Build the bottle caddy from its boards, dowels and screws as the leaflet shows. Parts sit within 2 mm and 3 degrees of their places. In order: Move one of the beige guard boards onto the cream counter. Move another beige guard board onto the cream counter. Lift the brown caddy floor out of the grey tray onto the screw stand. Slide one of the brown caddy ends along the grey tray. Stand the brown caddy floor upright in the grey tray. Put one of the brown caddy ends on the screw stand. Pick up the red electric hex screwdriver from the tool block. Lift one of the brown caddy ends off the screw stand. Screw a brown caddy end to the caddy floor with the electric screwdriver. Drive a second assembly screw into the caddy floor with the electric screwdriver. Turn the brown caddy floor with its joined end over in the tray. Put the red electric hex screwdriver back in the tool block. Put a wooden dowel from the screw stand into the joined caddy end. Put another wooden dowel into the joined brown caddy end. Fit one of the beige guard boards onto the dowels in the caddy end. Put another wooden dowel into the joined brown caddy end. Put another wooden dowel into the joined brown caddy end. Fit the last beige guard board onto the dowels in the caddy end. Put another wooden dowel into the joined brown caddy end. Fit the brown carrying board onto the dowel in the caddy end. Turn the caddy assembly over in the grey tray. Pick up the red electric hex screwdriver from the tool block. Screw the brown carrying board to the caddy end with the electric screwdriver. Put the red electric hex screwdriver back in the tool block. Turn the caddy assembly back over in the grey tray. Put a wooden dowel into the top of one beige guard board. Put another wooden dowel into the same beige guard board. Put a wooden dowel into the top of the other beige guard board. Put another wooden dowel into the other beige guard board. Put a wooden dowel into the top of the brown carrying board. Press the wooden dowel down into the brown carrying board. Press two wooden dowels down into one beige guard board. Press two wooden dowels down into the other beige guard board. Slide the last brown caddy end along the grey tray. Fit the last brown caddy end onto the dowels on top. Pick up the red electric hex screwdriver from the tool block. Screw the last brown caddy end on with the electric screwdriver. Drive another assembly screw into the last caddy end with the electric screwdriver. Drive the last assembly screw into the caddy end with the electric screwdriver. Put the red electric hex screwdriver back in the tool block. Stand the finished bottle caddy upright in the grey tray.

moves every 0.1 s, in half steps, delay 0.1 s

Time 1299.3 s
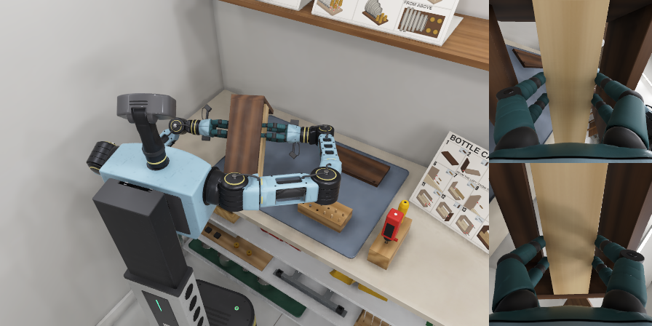C545 R503761551402500520488420441062t519461630i519539631m481539631r481461631e545744465 L474761557598500480488421440062t519539630i519460631m481460631r481539631e361798534

R496534508442504512500 L498534512442504512500
R496532506442504512500 L496534512442504512500
R496522506444504514500 L496524512444504514500
R496512506444506514500 L498512512444504514500e512500506
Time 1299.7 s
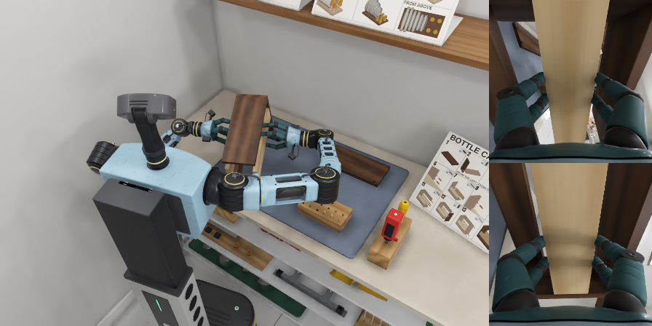C545 R503767552403500523493404472062t519461630i519539631m481539631r481461631e545745467 L474767559597500478493404472062t519539630i519460631m481460631r481539631e362798533

R498502506444506514500e500492510 L498502514444504514500e514496510
R498498506442504514500 L498498514444504514500e514496512
R498496508444504516500 L498496512444504516500
R496496508444504516500 L498496512444504516500
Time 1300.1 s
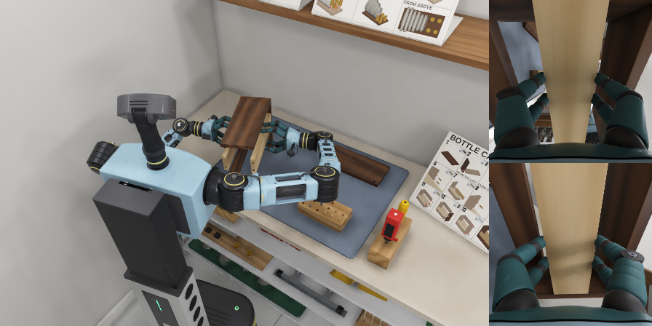C545 R503769554403500526501400507062t519461630i519539631m481539631r481461631e545744467 L474769562597500475501400506062t519539630i519460631m481460631r481539631e363798534

R496496508444506516500 L496496512444504516500
R496496506442506516500 L498496512444504516500
R496496506444506516500 L498496512444506516500
R498498506444504518500 L498498512444506516500
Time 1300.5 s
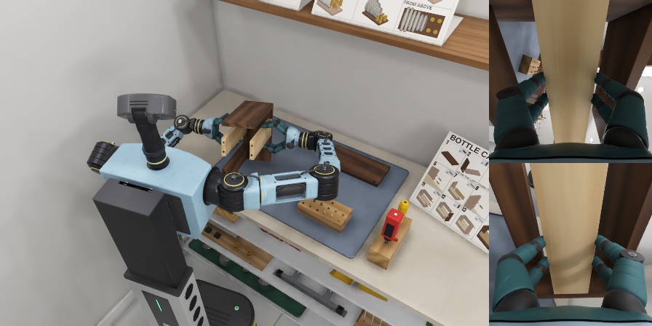C545 R503769556404500529512409540062t519461630i519539631m481539631r481461631e545743468 L474769564596500472512409540062t519539630i519460631m481460631r481539631e364797536

R498500508444504518500 L498502512444504518500
R496506508444504518500 L498506514444504518500
R496514506444506518500e498492512 L498514514444504518500
R496520506444506518500 L496520512444506518500
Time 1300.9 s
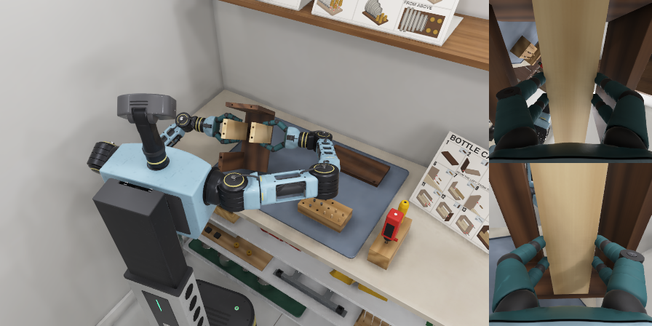C545 R503770558405501531522430568062t519461630i519539631m481539631r481461631e545743469 L475770567595500469522429567062t519539630i519460631m481460631r481539631e365795539

R496530506444506520500 L498530512444504520500
R496540508444504520500 L498540512444504520500e512502502
R498550508446504520500 L498550514446504520500
R498558506446506520500 L498558512446504520500
